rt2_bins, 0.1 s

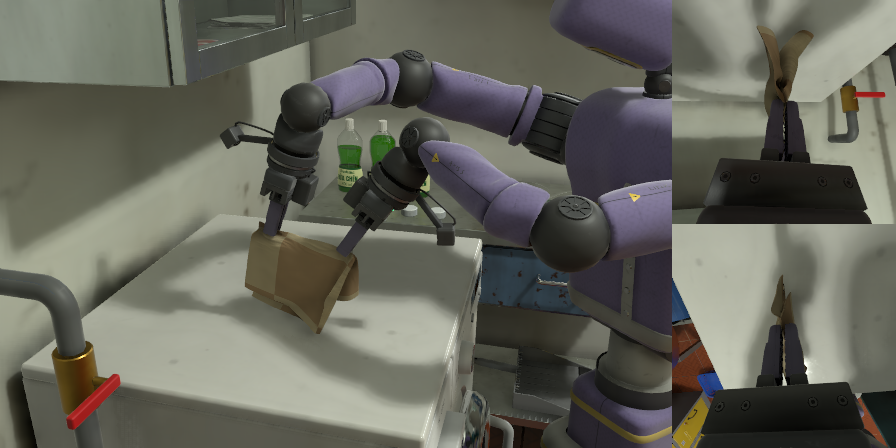R 480 -262 1003, 21 -23 -95, -73 -68 0, 3. L 405 -182 985, 45 -34 -82, 71 70 10, 2. Camera 813 580 1358, -42 -83 -37, -89 46 -2

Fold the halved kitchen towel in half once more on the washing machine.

0 129 129 127 128 128 128 235 128 128 128 128 128 128 244
